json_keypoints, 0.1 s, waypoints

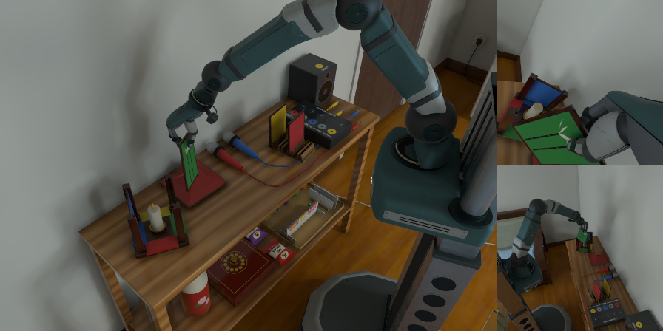R 662 133 309, -5 -7 -100, 96 27 -7, 0, tips 15 39 124, 24 55 125, 6 54 125. Camera 180 909 1052, 26 -69 -68, -94 -35 -1
{"arm": {"points": [668.3, 141.0, 428.7, 652.0, 130.3, 309.9, 671.3, 135.6, 308.5], "thumb": [15.4, 39.4, 123.9], "index": [23.7, 54.8, 125.4], "middle": [6.4, 54.1, 124.7]}}

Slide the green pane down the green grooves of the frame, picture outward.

{"arm": {"points": [668.7, 216.2, 425.3, 687.1, 185.1, 310.4, 703.0, 197.2, 311.5], "thumb": [17.1, 53.2, 118.8], "index": [22.4, 48.4, 123.1], "middle": [6.0, 47.8, 122.2]}}
